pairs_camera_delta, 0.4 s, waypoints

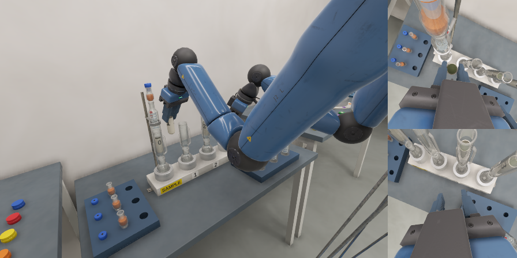R 140 -17 765, -37 75 55, 43 -39 82, 43. L -92 -47 701, -29 69 66, 67 -34 65, 27. Camera 533, -9 -92 -39

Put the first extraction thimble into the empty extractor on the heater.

R: position x=+105 y=+35 z=-1 rotation rx=-2.5 ry=-22.4 rz=-9.7 | L: position x=+35 y=-55 z=+61 rotation rx=+0.0 ry=+0.1 rz=-0.1 grip=-1
